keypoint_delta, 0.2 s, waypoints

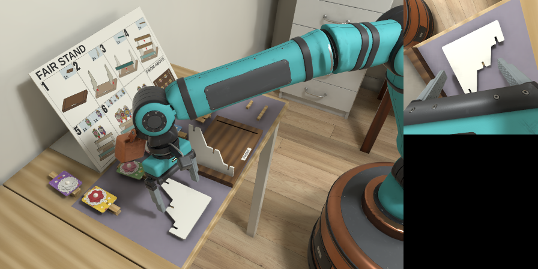R -53 676 515, 20 97 -17, -65 0 -76, 107. Base. Camera 720, 0 69 73, 100 0 0

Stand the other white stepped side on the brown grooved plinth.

R502518498 B500500500
